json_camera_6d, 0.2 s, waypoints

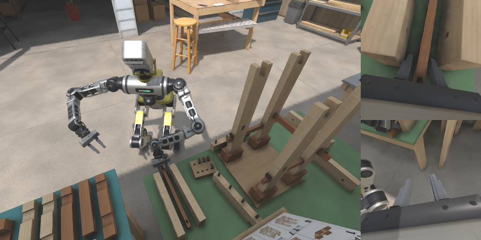R -500 184 1121, 64 74 22, -48 61 -63, 39. L -97 349 1143, 30 95 10, -90 31 -30, 35. Base. Camera 1077, -1 -71 -71
{"right": {"position": [-0.500, 0.184, 1.121], "rotation": [0.598, -0.301, -0.743, -0.481, 0.607, -0.633], "gripper": 0.039}, "left": {"position": [-0.097, 0.349, 1.143], "rotation": [0.319, -0.003, -0.948, -0.900, 0.311, -0.304], "gripper": 0.035}, "base": [0.000, 0.000, 0.000]}

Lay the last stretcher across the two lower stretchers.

{"right": {"position": [-0.500, 0.185, 1.122], "rotation": [0.598, -0.301, -0.743, -0.481, 0.608, -0.632], "gripper": 0.039}, "left": {"position": [-0.096, 0.353, 1.143], "rotation": [0.319, -0.004, -0.948, -0.901, 0.309, -0.304], "gripper": 0.035}, "base": [0.000, 0.000, 0.000]}
